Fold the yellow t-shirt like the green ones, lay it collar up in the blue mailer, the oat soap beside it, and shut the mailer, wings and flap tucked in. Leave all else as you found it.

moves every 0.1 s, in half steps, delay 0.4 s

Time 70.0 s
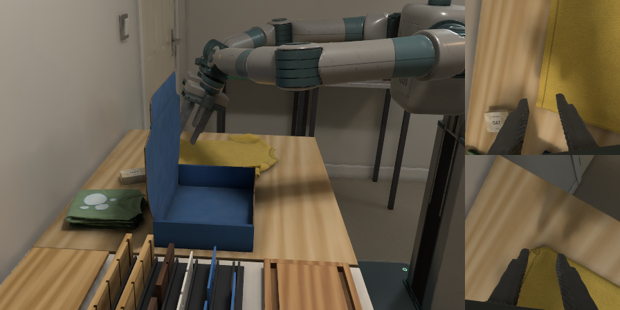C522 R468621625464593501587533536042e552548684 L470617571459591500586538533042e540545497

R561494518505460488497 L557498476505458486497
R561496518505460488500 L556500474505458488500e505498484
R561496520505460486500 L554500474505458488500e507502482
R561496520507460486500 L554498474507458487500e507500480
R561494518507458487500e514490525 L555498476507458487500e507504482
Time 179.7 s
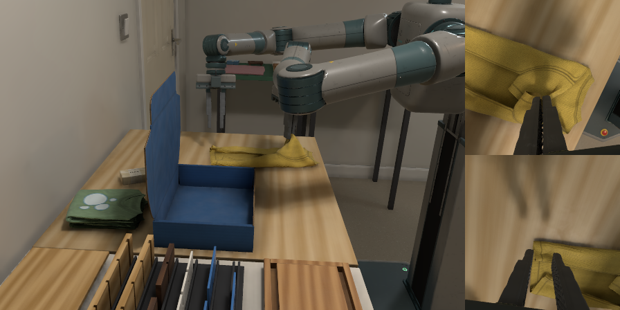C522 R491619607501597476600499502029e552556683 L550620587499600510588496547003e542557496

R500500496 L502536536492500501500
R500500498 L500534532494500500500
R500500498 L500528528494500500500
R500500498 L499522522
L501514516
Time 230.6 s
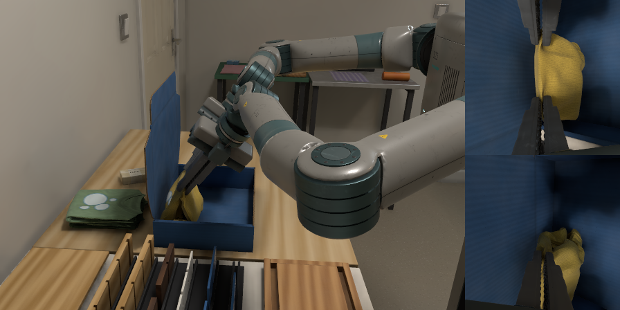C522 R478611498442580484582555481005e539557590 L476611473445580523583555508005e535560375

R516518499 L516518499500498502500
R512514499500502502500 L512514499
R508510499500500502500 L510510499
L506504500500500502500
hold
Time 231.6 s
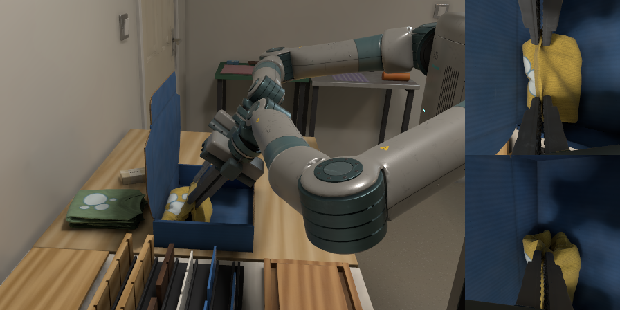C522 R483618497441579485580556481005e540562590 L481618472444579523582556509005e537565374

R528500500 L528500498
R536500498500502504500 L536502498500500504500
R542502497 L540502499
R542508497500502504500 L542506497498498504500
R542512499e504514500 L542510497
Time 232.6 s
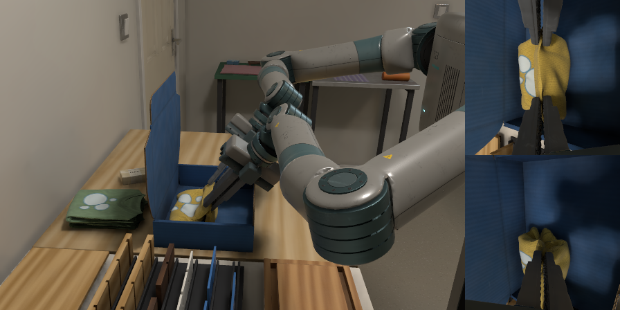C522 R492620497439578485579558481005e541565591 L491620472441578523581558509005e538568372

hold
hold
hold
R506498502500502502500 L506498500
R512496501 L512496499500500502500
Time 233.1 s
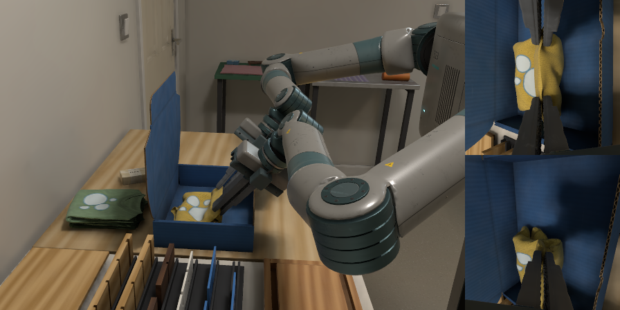C522 R497622496438577485578559481005e541568591 L495622471440577523580559509005e540571371

R522496499 L520496499
R528494498500500502500 L528494498500498504500
R534494498500500504500 L534494498
R536494500 L536496498498498504500
R536496500 L536498500
R532500500 L532500500
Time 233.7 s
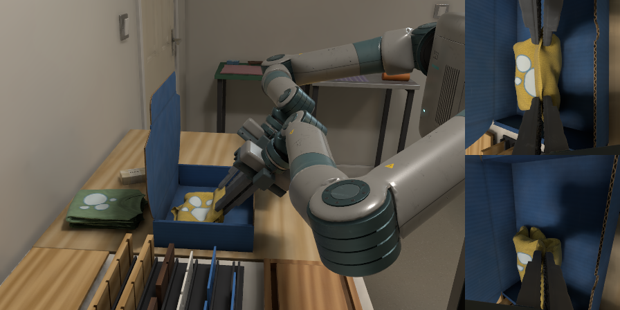C522 R499622496437577486578560480005e542568590 L497622471440577523580560509005e540571371

R526500498 L526500500
R518500499 L518500499
hold
R506500500
hold
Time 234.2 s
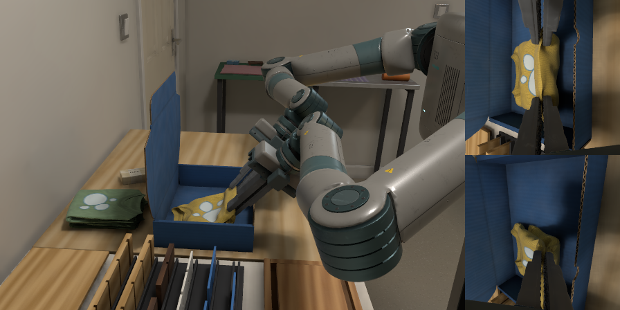C522 R505622496436576486577561480005e542570590 L504622471438576522579561510005e541573372

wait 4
R502498502
hold
hold
hold
R502500500 L502500500500500500500
R500502500 L500502500
R498506500500500498500 L498506500500500498500
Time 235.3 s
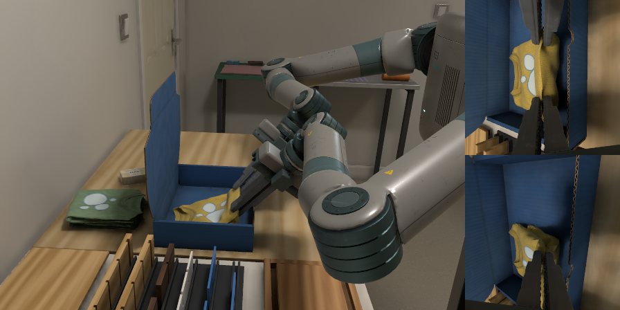C522 R507622496436576486577561480005e542571589 L505622471438576522579561510005e541574372

R496510502500500496500 L498510500500500496500e500494496
R496512502 L496512502500502496500
R496512502500498496500 L496512502500502496500
R496512502500498496500 L496512500500502496500
R496512500500498494500 L496512500500502496500
R496512500 L496512500500500496500
R494512500500500494500 L494512500500500494500
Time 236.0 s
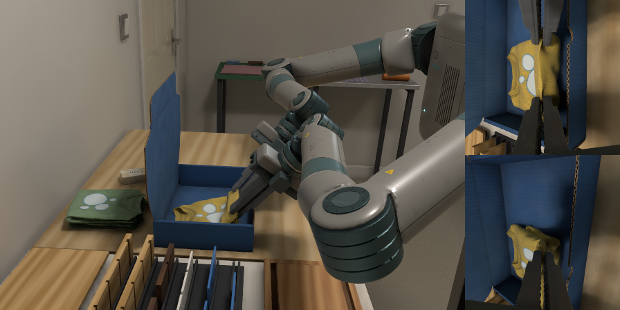C522 R506623496437577486578560480005e542571590 L505623471440577522580560509005e541573371

R494510500498498494500 L494512500500500494500
R494510502498498494500 L494510500500502494500
R496510502 L496510500500502494500
R496508502500500496500 L496508500
hold
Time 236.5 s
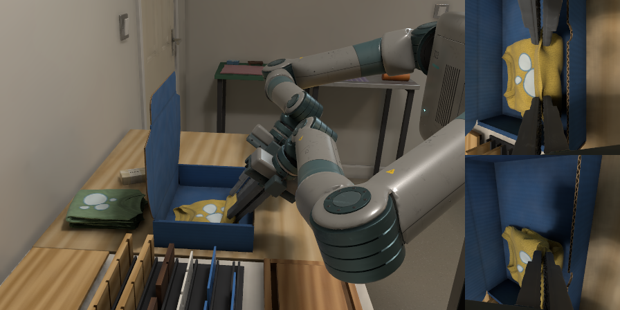C522 R505626496440579485580557481005e543572590 L503626471443579523582557509005e541573371

hold
hold
hold
R500498500500500500510 L500498500500500500510
R498496502500500500514 L498496500500500500514
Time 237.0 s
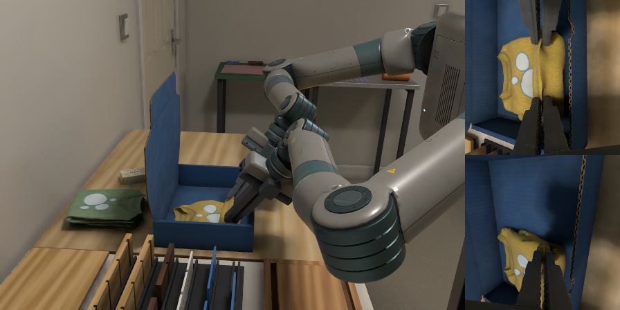C522 R504629496443581484582554481005e543572591 L502629471446581523584554508005e541573371

R496496502 L496494500
R494494502500500500507 L494494500500500500507
L494494500
R496494502
L498494502
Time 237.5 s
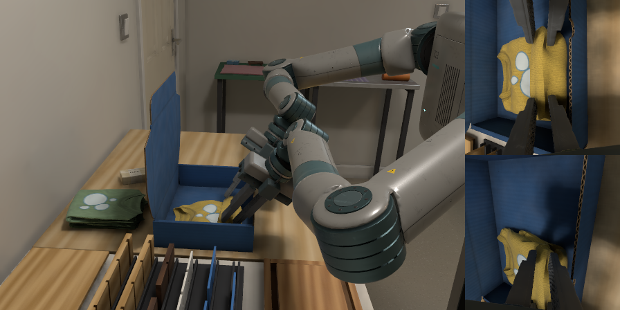C522 R503629496444581484582553481019e543572591 L502629471446581523584553508019e541573371

hold
R504492502 L504492500
R508486501 L508486497
R514478503 L514478495
R518470505 L518470493
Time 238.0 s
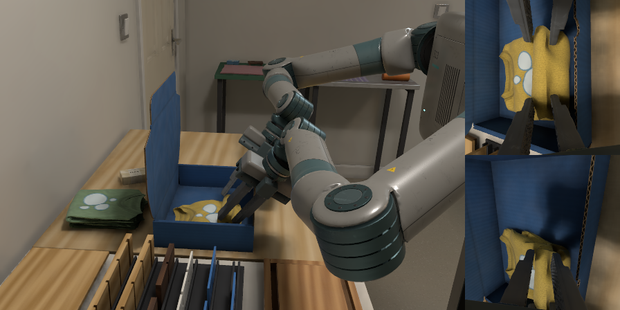C522 R502628496444581484583553481026e543571592 L501628471447581523584553508026e541572370

R524464506e495474508 L524462492
R527458508e495472508 L525458490
R529454508 L527454490
R529454508 L527454488
R527456508 L525456490
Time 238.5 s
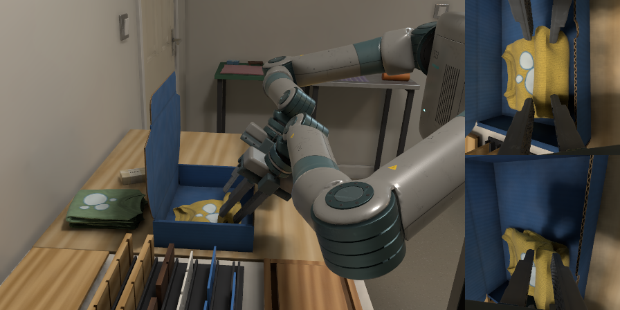C522 R504625497444581484583553481026e543569592 L502625470446581523584553508026e541571370

R525460508 L523462490
R520468507 L520468495
R516476505 L516476495
R510484503 L510484497
hold
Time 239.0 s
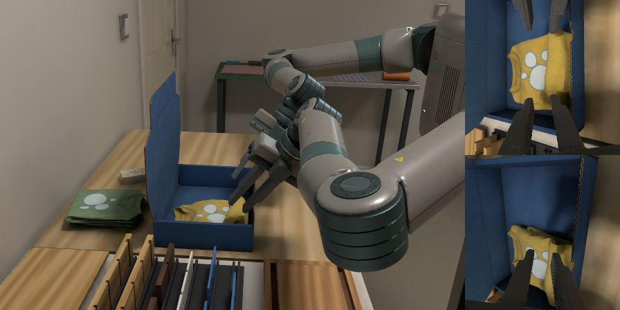C522 R509617498444581484582553481026e542564593 L507617468446581523584553508026e541566368

hold
hold
R498500498 L498500502
R490504499500498498495 L490504505500500498495
R476510496500498496500 L476510508500502496500
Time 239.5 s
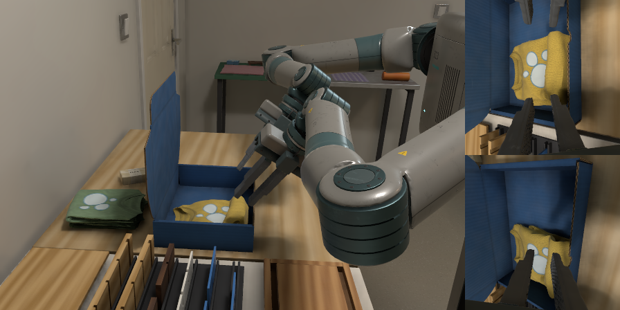C522 R511612499444581484582553481026e542562594 L509612467446581523584553508026e541564367

R462514497500498494491 L463514513500502494494e493492509
R450520495499498492500 L451518515499502492500
R441522492499498492495 L443522516499502490495
R435526492499498490500 L439524516499502490500
R435526492499498490500 L437526516499502490500
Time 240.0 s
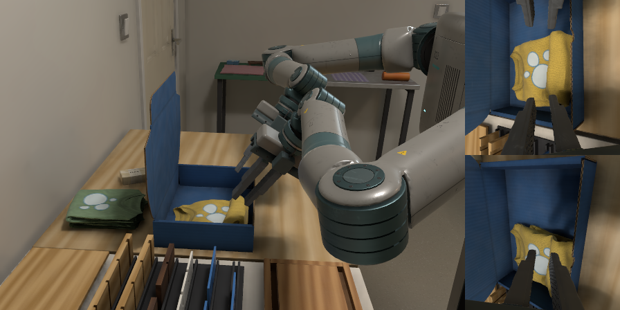C522 R509613499445582483583552482015e542562594 L507613467448582524585552507015e540564367

R437532494499496490500 L439532514499502490500
R442538498499496490500 L445538512499504490500
R450546501497496490500e497508488 L450546507499504490500
R456550503497498490503e499514490 L456550505499504490503
R468550502497498492500 L468550504499502490503
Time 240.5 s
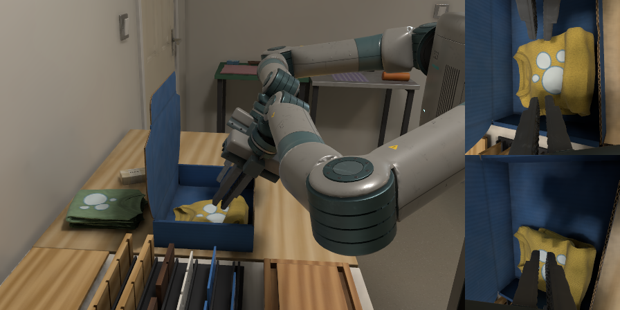C522 R496618497451586483587546483010e541562593 L495618471454586524589546506010e538563370

R478546501500498494497 L478546501500502494496
R488536501500498496500 L488536501500500496500
R494524500 L494526500
R498512500
hold
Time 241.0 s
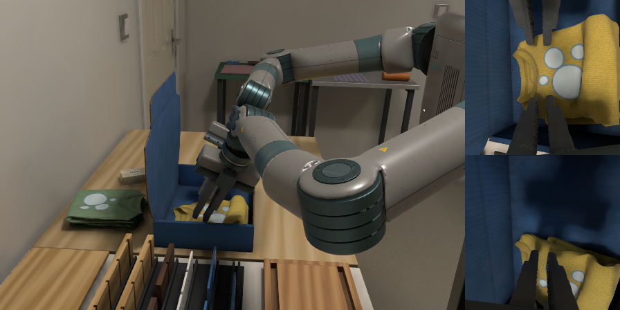C522 R487628497458589481591539484013e541564591 L485628472461589524592539503008e536565374

hold
hold
hold
hold
hold
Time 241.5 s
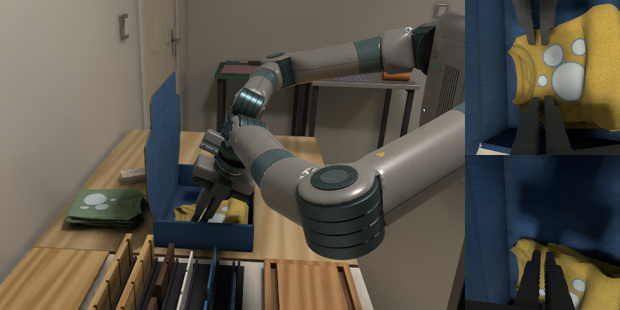C522 R485633497459589481591538485008e541567590 L484633472462590524592538503008e537568376

L502498502
L500500502
R500500500
hold
L502500502
L502502502
hold
R502500500
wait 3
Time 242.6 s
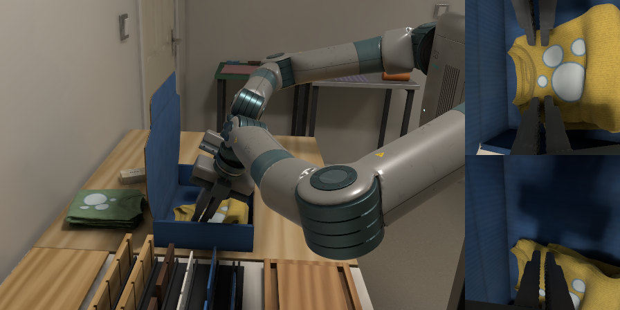C522 R485633497459589481591538485008e541567590 L483633472462590524592538503008e536568376

hold
R502500500 L500498500
R500502496 L500502498
R499506492 L500504498
R499506490 L500506498
R499508488 L500506498
R499508488 L498506496
R499508490 L498508496
R502498500 L502498500
